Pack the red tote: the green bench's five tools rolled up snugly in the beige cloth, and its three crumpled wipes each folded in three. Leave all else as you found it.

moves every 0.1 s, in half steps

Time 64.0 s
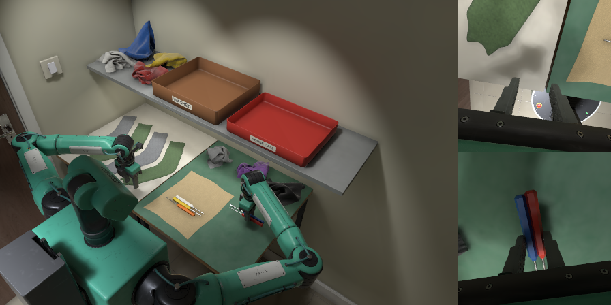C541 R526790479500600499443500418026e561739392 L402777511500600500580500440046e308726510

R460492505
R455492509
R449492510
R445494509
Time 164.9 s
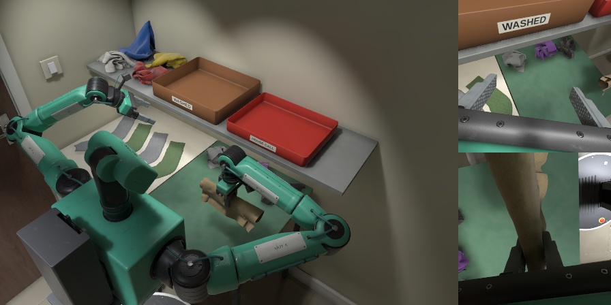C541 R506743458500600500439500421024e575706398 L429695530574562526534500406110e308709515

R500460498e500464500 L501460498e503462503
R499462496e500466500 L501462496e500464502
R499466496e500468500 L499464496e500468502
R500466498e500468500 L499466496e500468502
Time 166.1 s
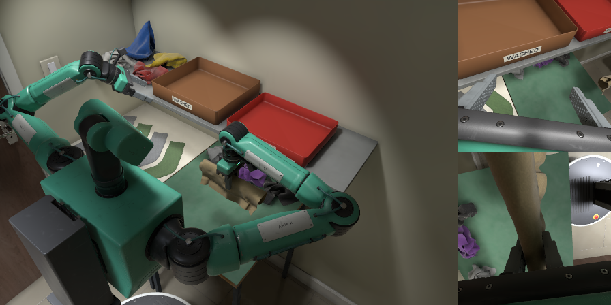C541 R506719458500600500439500421023e575682399 L429672530574562526534500406110e308685515

R499456496e500458500 L501456496e500456502
R500454498e500456500 L501454496e502456501
R500456498e500460500 L501456496e503460503
R500462498e500466500 L500462498e503466503
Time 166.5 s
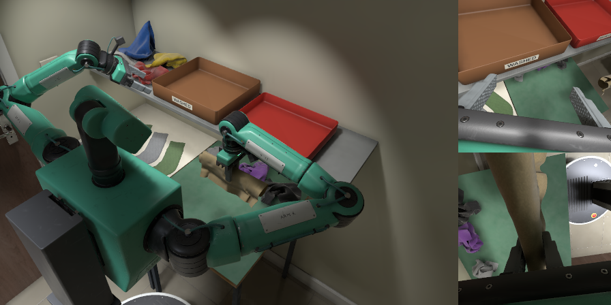C541 R506710458500600500439500421023e575673399 L429662530574562526534500406110e308676515

R501470498e500472500 L500470498e500470502
R501468496e500470500 L499466496e500468502
R499462496e500466500 L501462496e502464501
R499464496e500466500 L501464496e503466503
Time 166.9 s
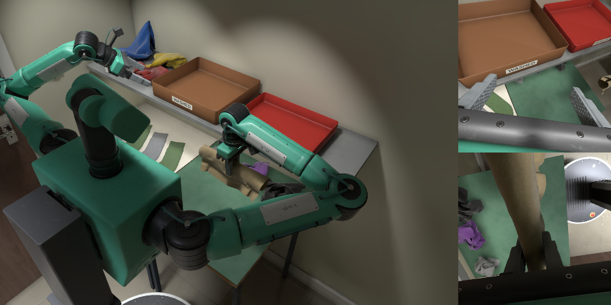C541 R506703458500600500439500421023e575666399 L429655530574562526534500406110e308668515

R501468496e500470500 L499466496e502470501
R501468498e500472500 L499470496e500470502
R500466498e500470500 L501466496e501466504
R499460496e500464500 L501460496e503464503
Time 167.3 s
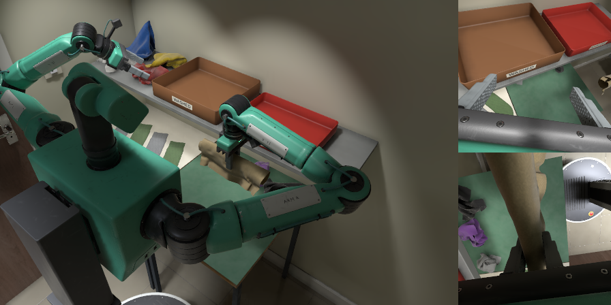C541 R506696458500600500439500421023e575659399 L429648530574562526534500406110e308662514

R499464496e500466500 L499464496e502466501
R501470496e500472500 L499470496e500470502
R501466498e500470500 L501466498e503468503
R500464498e500468500 L501464498e501464504
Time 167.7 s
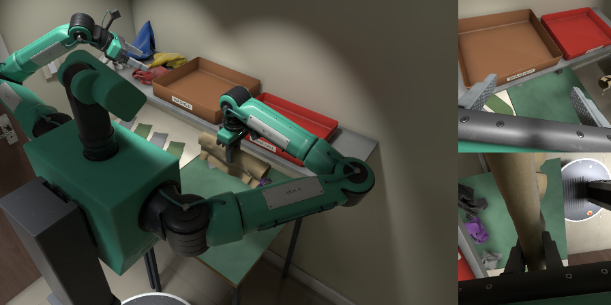C541 R506688458500600500439500421023e575651398 L429641530574562526534500406110e308654514

R500462498e500464500 L499460496e503464503
R499462496e500466500 L499462496e503466503
R501466496e500470500 L501466496e502468501
R501470496e500472500 L501470496e502470501
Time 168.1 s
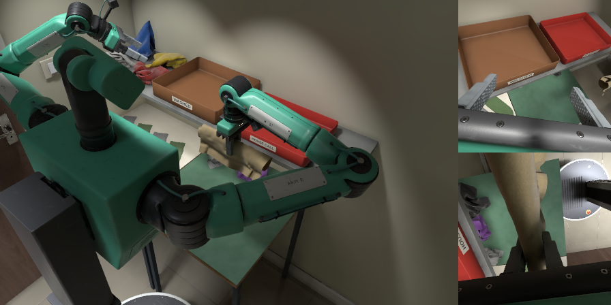C541 R506681458500600500439500421023e575644399 L429634530574562526534500406110e308647514

R501470496e500472500 L499470496e502472501
R499470496e500472500 L499470496e501470504
R500466498e500468500 L501466496e500466502
R500466498e500468500 L501466496e500464502
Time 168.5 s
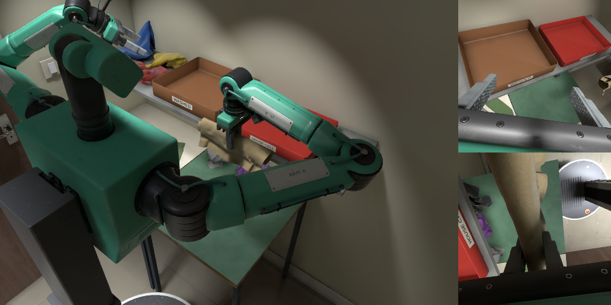C541 R506674458500600500439500421023e575637398 L429627530574562526534500406110e308640514

R499472496e500472500 L499470496e498468500
R501480496e502478500 L499480496e498474499
R501486496 L501488496e500484500
L501494496
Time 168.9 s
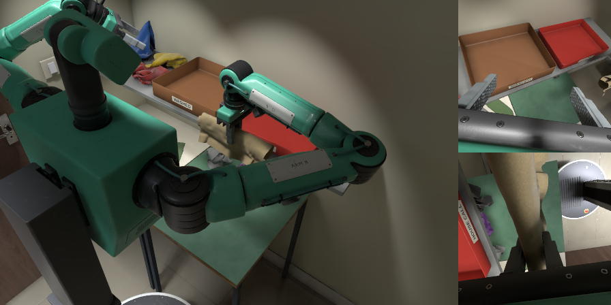C541 R506670458500600500439500421023e575632398 L429623530574562526534500406110e307634513

hold
hold
hold
hold
hold
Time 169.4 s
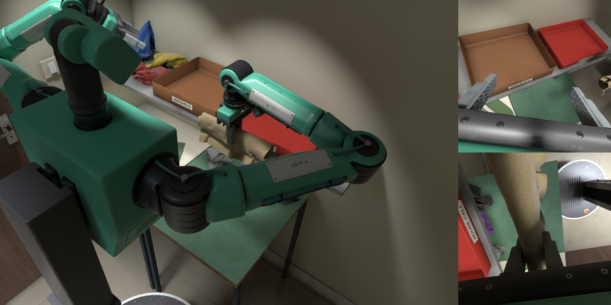C541 R506670458500600500439500421023e575632398 L429623530574562526534500406110e307634514

R510496508
R523496521
R529496528
R532496530502500500500
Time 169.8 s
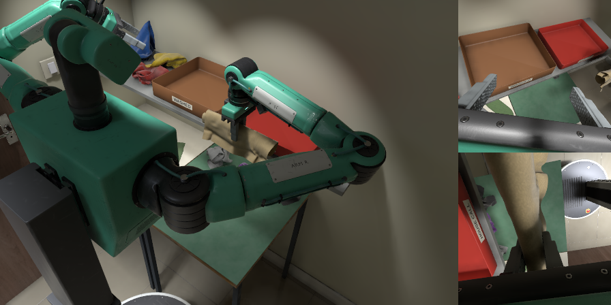C541 R510670462500600500439500421023e575633399 L429623530574562526534500406110e307634514

R532496531
R534496533
R537496536
R538498540
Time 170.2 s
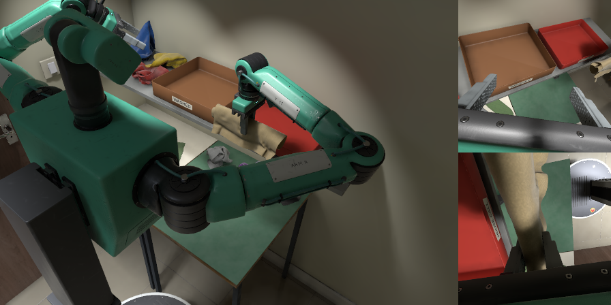C541 R517670470500600500439500421023e575633399 L429623530574562526534500406110e307634514

R539498544
R542496546
R544498547
R545498551
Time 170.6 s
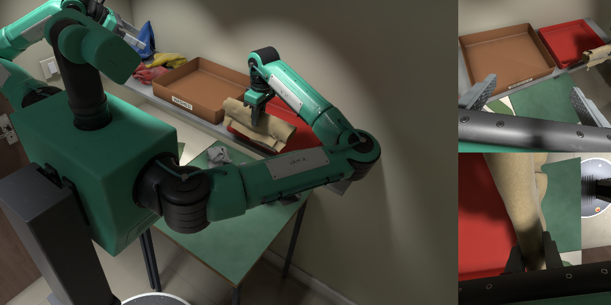C541 R527670481500600500439500421023e574634403 L429623530574562526534500406110e307634514

R548500555
R548500555
R546502555
R545502553
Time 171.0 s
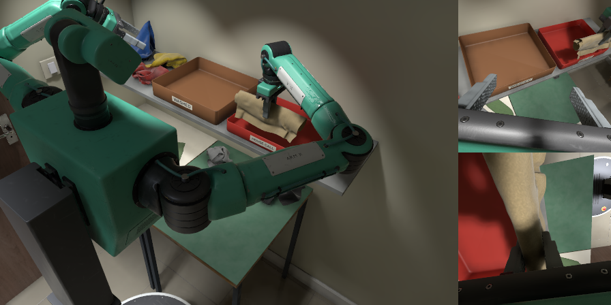C541 R537670494500600500439500421023e572634409 L429623530574562526534500406110e307634514

R542502550
R537502545
R532504540
R528506532
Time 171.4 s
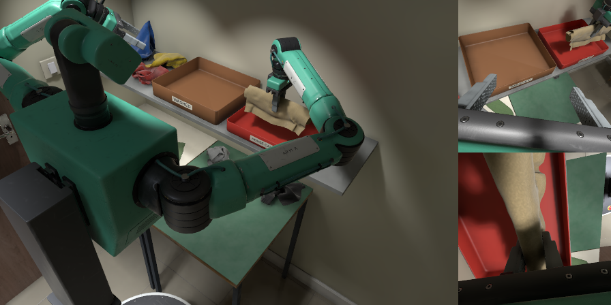C541 R545672505500600500439500421023e568634416 L429623530574562526534500406110e307634514

R522512526
R519518520
R516528515
R513538511
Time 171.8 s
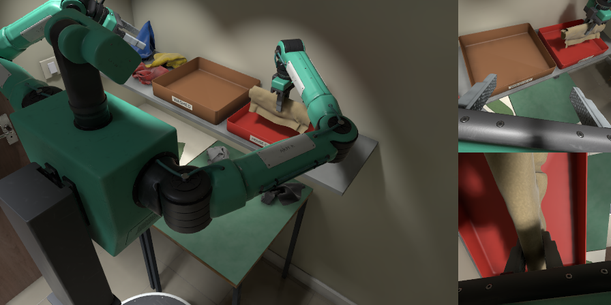C541 R550676511500600500439500421023e566636419 L429623530574562526534500406110e307634514

R511542510
R508538506
R504524501
hold
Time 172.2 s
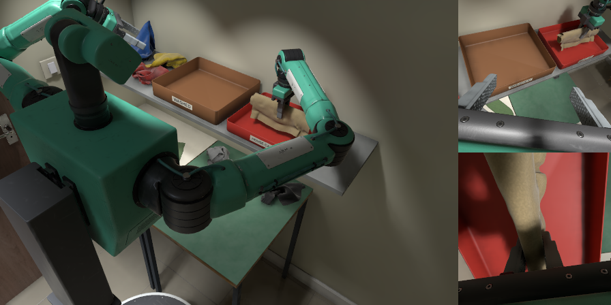C541 R552685513500600500439500421023e566639421 L429623530574562526534500406110e307634514

hold
hold
hold
hold
hold
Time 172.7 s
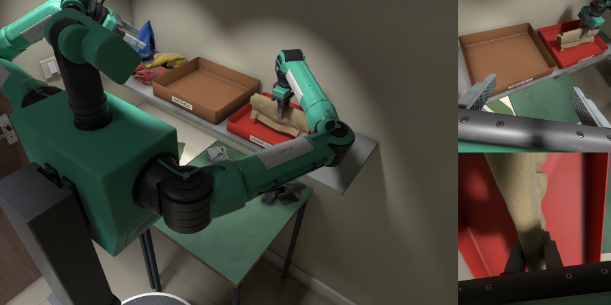C541 R552685513501600500439501421023e566639420 L429623530574562526534500406110e307634514

R500506498502500500500
R500514498505500497500
R501518496507500496500
R501516496507500496500
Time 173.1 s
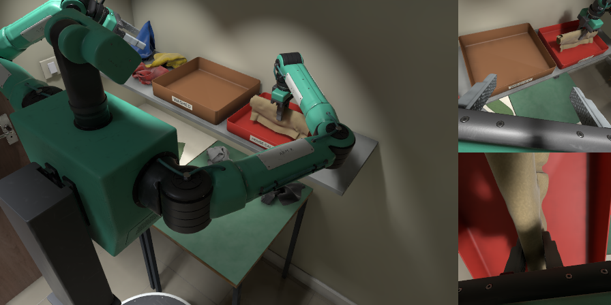C541 R551688513502600503439504421023e567641419 L429623530574562526534500406110e307634514

R496516491505500497500
R492514485505500495500
R489514480505500495500e508504484
R484514477505500497500e510500481
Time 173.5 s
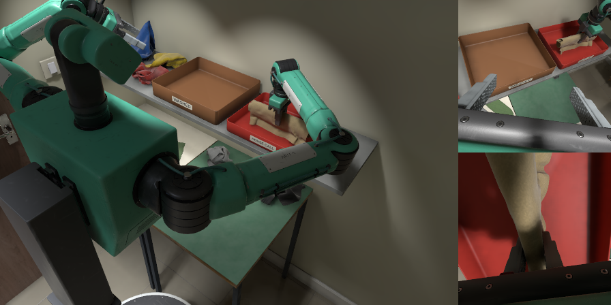C541 R550691511506600507440509421023e569643416 L429623530574562526534500406110e307634514

R486514475e508504484
R484512477e504510491
R484510477
R484510475
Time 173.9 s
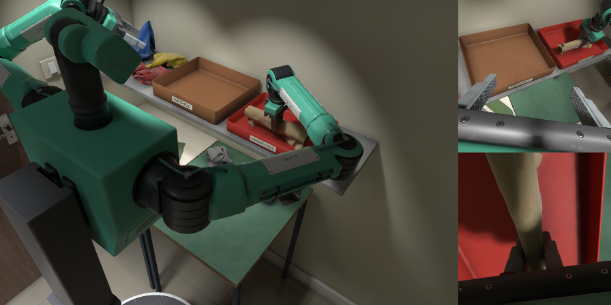C541 R546695507506599509440511421023e570644412 L429622530574562526534500406110e307634513

R484512475499500502500
R484510477495500503500
R486508477495500503500
R487506478495500505500
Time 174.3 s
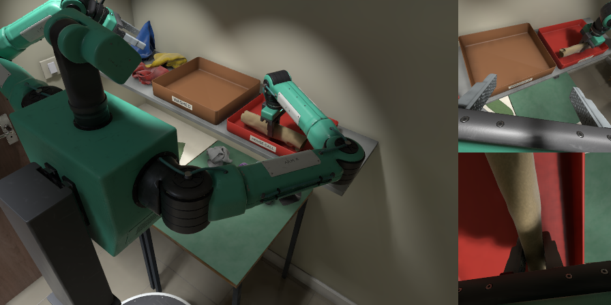C541 R543697502505600506440508421023e571645410 L429623530574562526534500406110e307634513

R489506480495500505500
R490506484
R493502489498500500500
hold
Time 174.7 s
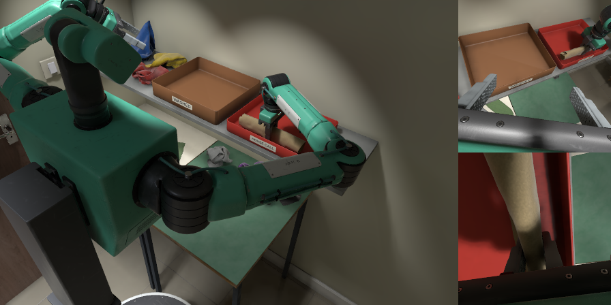C541 R541699499502600503439504421023e571646409 L429623530574562526534500406110e307634513

hold
hold
R496500493495500505500
R493502489490500509500
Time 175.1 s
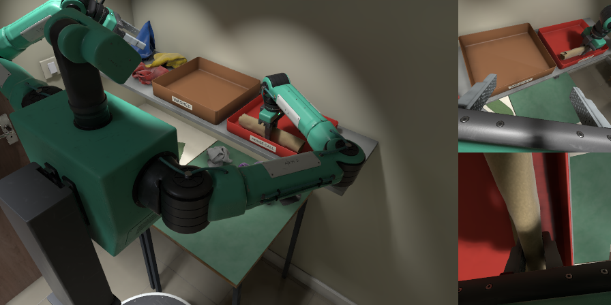C541 R540699499501600502439502421023e571646409 L429623530574562526534500406110e307634513

R493504487488498511500
R495504489486500511500
R496504491484500512500
R496502493482500512500
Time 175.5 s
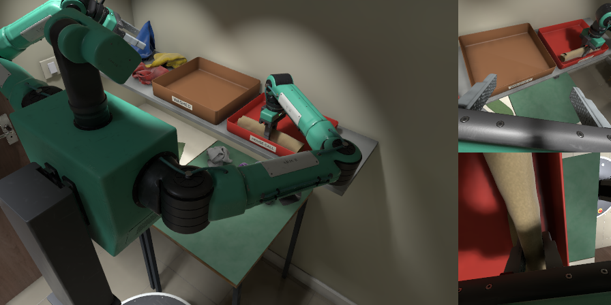C541 R539700497493599491440488421023e570648412 L429623530574562526534500406110e307634513

R496502493483500514500
R496502493485500514500
R498502492486500511500
R499502494488500509500
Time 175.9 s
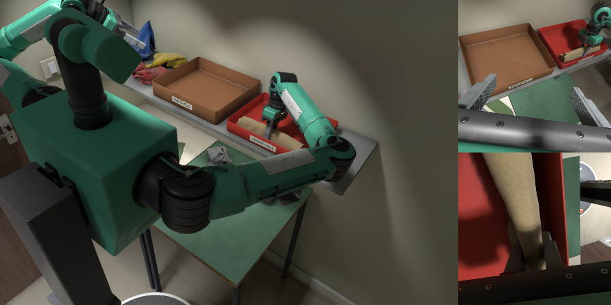C541 R539701497483596479442473423023e568649416 L429623530574562526534500406110e307634513

R499502494
hold
hold
R501502496500500500510
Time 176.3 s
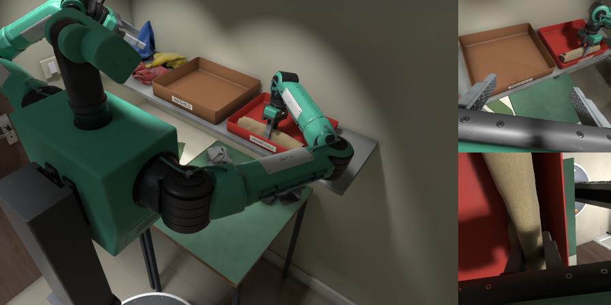C541 R539701497481595476442470424023e567649417 L429623530574562526534500406110e307634513

R501500498500500500509
R502498500
R504496501500500500503
R504496501
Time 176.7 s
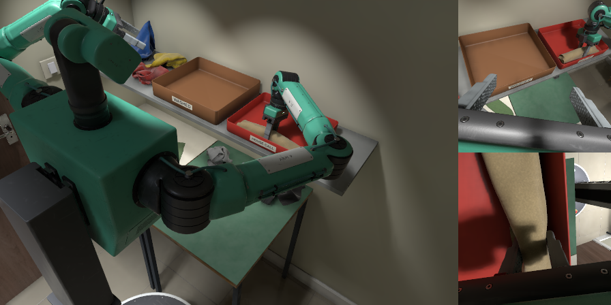C541 R539701497481595476442470424037e567649418 L429623530574562526534500406110e307634513

R504496501500500500506
R504496499503500497500
R502498500507500494505
R504500499509500494500
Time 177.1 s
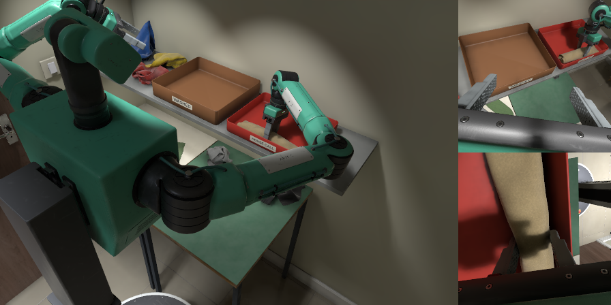C541 R540700498484596479442473423045e567648418 L429623530574562526534500406110e307634513

R504500501511500493505
R504500501510500491500
R502500501510500491503
R502498501511500493500
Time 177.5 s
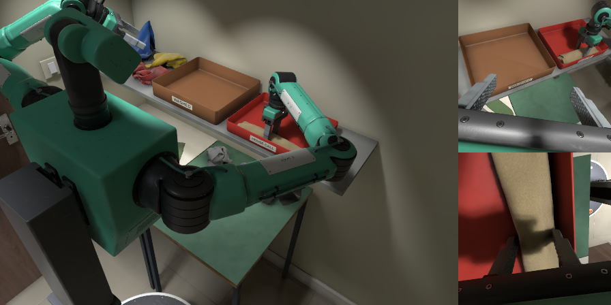C541 R541701499490599486440483422053e568648416 L429623530574562526534500406110e307634513

R502498500509500494500
hold
R501500498
hold
